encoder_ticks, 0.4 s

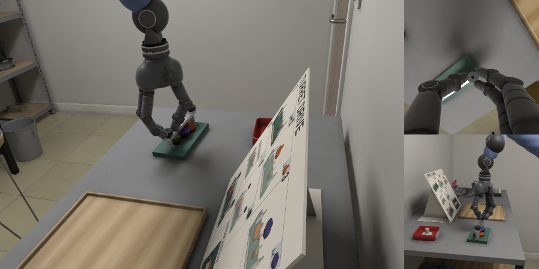R joints 127 22 -122 110 -64 26 -31, 707 -57 905, 1 -1 -100, -90 -44 0, 15, tips 0 -20 176, 15 19 178, -15 16 177. Torso joints 505. Base. Camera 795 -805 1282, -1 88 -48, 100 -4 -8
3491,2298,664,3304,1325,2339,1695,15,0,-20,176,15,19,178,-15,16,177,505,0,0,2048

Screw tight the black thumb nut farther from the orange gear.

3454,2316,715,3297,1271,2324,2203,0,0,-10,173,15,11,175,-15,10,175,504,0,0,2048
